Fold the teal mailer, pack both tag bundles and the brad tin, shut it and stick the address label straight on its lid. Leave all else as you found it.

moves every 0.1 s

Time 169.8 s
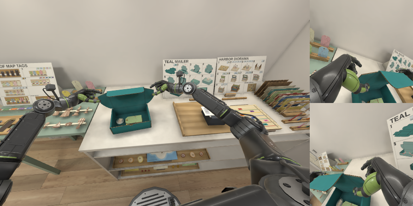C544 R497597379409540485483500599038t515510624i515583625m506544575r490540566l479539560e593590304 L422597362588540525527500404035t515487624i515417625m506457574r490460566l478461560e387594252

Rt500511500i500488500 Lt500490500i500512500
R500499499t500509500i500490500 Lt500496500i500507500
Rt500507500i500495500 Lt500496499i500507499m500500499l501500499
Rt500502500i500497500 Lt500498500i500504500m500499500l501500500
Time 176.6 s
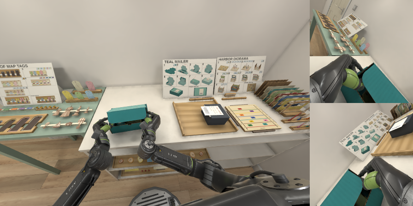C544 R491617349450523584586499551000t516540624i517552626m506545563r490543556l478542551e561628275 L440617337531525592595500468010t515470624i515433625m507456571r490460563l478460556e413626222

L482491480500506500500i500501500m499500502r500500502e466480478
L474494488500513501500i500502501m499500502r500500502
Ri509458471 L472494497499517501500m500500502l500500501
L476492500497518502500i500502500m500500502
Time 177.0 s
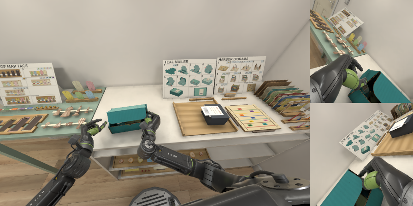C544 R491617349450523583586499552000t516540624i517552626m506545563r490543556l478542551e562628275 L430614331548526584587500451012t515472624i515433626m506457573r490460566l478460558e396614214

L483487503495517505500l501501502
L491482504492515507500l501501501
L496480505490513509500
L498480505490513510500
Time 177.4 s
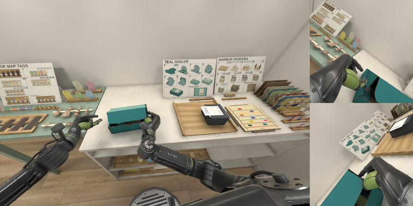C544 R491617349450523583586499552000t516539624i517552626m506545563r490543556l478542551e562628275 L426608332560541568575502433011t515472624i515434625m506457574r490460566l479461559e379593217

L498481504490513510500
L498481504490513510500
L502483504491511511500
L508485504492510513500
